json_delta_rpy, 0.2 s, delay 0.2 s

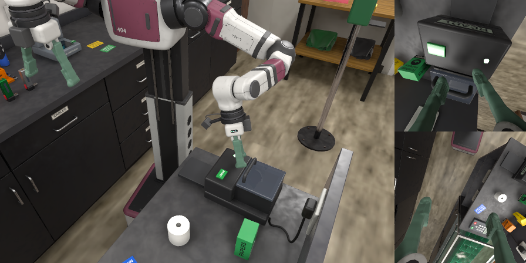R 526 33 426, 0 0 -100, 0 100 0, 100. L 348 448 142, 22 32 -92, -93 -21 -29, 46. Camera 957 539 770, -71 -26 -66, -35 94 0

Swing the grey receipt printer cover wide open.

{"left": {"position": {"x": 1.7, "y": 3.6, "z": -5.8}, "rotation": {"roll": 0.2, "pitch": 0.2, "yaw": 0.0}, "grip": 0.49}}
